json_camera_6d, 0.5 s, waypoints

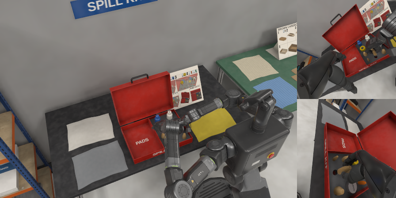R 186 233 1665, 5 69 72, -97 -14 20, 16, tips 15 30 124, 23 61 125, 6 61 126, -10 43 56, -22 42 51. L 88 203 1404, 5 70 71, 43 63 -65, 96, tips 15 12 123, 21 -106 124, 4 -106 125, -13 -107 122, -28 -104 102. Base. Camera 1484, -5 -70 -71
{"right": {"position": [0.186, 0.233, 1.665], "rotation": [-0.236, 0.707, -0.666, -0.970, -0.136, 0.200], "gripper": 0.016, "thumb": [0.015, 0.030, 0.124], "index": [0.023, 0.061, 0.125], "middle": [0.006, 0.061, 0.126], "ring": [-0.010, 0.043, 0.056], "little": [-0.022, 0.042, 0.051]}, "left": {"position": [0.088, 0.203, 1.404], "rotation": [0.902, -0.340, 0.266, 0.428, 0.630, -0.648], "gripper": 0.096, "thumb": [0.015, 0.012, 0.123], "index": [0.021, -0.106, 0.124], "middle": [0.004, -0.106, 0.125], "ring": [-0.013, -0.107, 0.122], "little": [-0.028, -0.104, 0.102]}, "base": [0.000, 0.000, 0.000]}

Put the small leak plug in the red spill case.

{"right": {"position": [0.186, 0.242, 1.675], "rotation": [-0.236, 0.712, -0.661, -0.971, -0.141, 0.195], "gripper": 0.001, "thumb": [0.015, 0.041, 0.121], "index": [0.022, 0.055, 0.124], "middle": [0.006, 0.055, 0.123], "ring": [-0.011, 0.042, 0.056], "little": [-0.021, 0.041, 0.052]}, "left": {"position": [0.088, 0.203, 1.404], "rotation": [0.902, -0.339, 0.266, 0.428, 0.630, -0.648], "gripper": 0.096, "thumb": [0.015, 0.012, 0.123], "index": [0.021, -0.106, 0.124], "middle": [0.004, -0.106, 0.125], "ring": [-0.013, -0.107, 0.122], "little": [-0.028, -0.104, 0.102]}, "base": [0.000, 0.000, 0.000]}
